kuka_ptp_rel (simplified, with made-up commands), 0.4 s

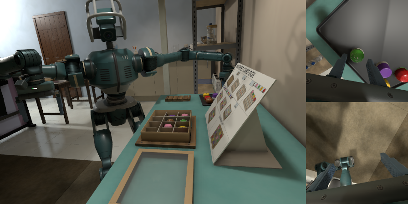R joints 120 71 -108 112 -77 96 -139, 397 -338 163, 0 0 -100, -1 -100 0, 110. L joints 81 109 -89 77 94 -83 -23, 206 709 52, -1 1 -100, 18 -98 -2, 48. Torso joints 265. Base. Camera 1153 -169 373, -90 32 -29, 36 93 -9

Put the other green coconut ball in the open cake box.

L: PTP_REL {A1 -0.57, A2 -0.47, A3 -2.86, A4 -0.25, A5 0.91, A6 3.19, A7 -0.03}
L: GRIP(43.4)
